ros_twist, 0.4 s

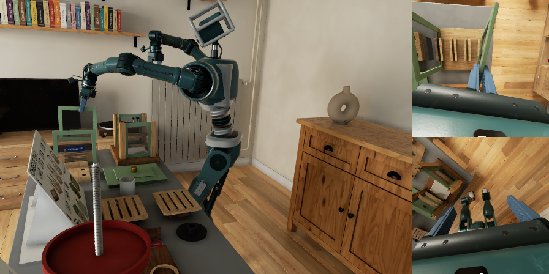R 397 -126 421, 0 0 -100, 0 -100 0, 110. L 655 209 245, 26 12 -96, 43 -90 0, 7. Base. Camera -329 1637 593, 22 -94 -27, -97 -24 6

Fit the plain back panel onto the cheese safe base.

right_twist: {linear: {x: 0.000, y: 0.000, z: 0.000}, angular: {x: 0.00, y: 0.00, z: 0.00}}
right_gripper: {position: 0.110}
left_twist: {linear: {x: -0.107, y: -0.005, z: 0.095}, angular: {x: 0.03, y: 0.00, z: -0.72}}
left_gripper: {position: 0.000}
cmd_vel: {linear: {x: 0.000, y: 0.000}, angular: {z: 0.000}}
